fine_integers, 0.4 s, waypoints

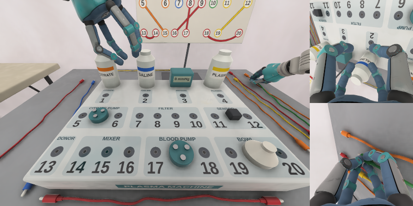R 662 -528 791, 73 -1 -68, -48 70 -53, 3, tips 0 -3 123, 13 0 123, 0 14 122, -6 0 127. L 418 62 982, -1 -44 -90, -71 64 -30, 42, tips 0 28 123, 27 0 123, 0 -27 123, -27 0 123. Base. Head 0 41. Camera 162 0 1052, 75 0 -66, 0 -100 0
66157,-52773,79150,-9121,21710,-4126,342,0,-252,12335,1348,0,12250,0,1430,12232,-580,0,12739,41836,6167,98164,11029,-26788,6111,4165,0,2767,12299,2739,0,12292,0,-2738,12292,-2737,0,12292,0,0,0,9,7162

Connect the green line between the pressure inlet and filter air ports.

66135,-52708,88582,-10379,21190,-4587,0,0,1283,11351,-655,0,11048,0,-553,11109,2320,0,10839,41801,6186,98187,11029,-26794,6119,4211,0,2724,12297,2774,0,12302,0,-2772,12302,-2771,0,12302,-17,0,-1,8,7159
